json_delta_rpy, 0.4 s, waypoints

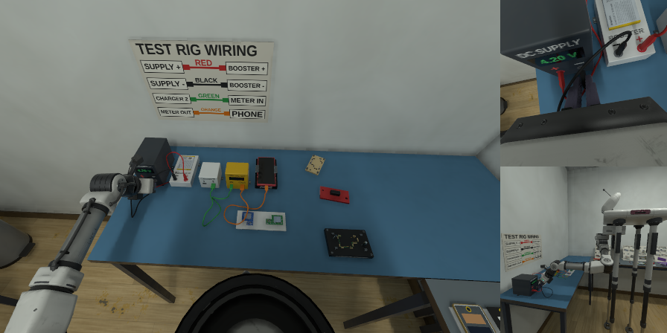R 701 395 48, 61 1 -79, 1 -100 0, 9. Base. Camera 249 4 666, 67 3 -74, 5 -100 0

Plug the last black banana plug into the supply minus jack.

{"arm": {"position": {"x": 12.3, "y": -0.4, "z": 0.1}, "rotation": {"roll": 0.1, "pitch": -0.2, "yaw": 0.0}, "grip": 0.00}, "base": {"forward": 0.4, "left": 0.1, "turn_left": 0.0}}
